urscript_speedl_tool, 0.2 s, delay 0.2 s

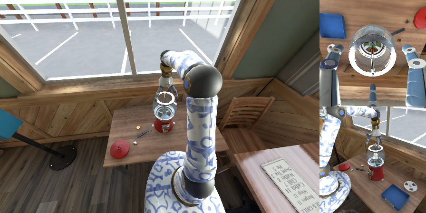R 37 496 547, -1 100 -1, -95 0 32, 142, tips 0 -82 147, 71 41 147, -71 41 147. Base. Head -7 49. Camera 882, 0 75 66, 100 0 0

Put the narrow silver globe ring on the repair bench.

speedl(in_tool([-0.002, -0.004, 0.060, 0.01, 0.02, -0.02]), a=5)
rq_move(0)
set_thumb([0.000, 0.000, 0.000])
set_index([0.000, 0.000, 0.000])
set_middle([0.000, 0.000, 0.000])
set_base([0.000, 0.000, 0.00])
set_head([0.00, 0.00])
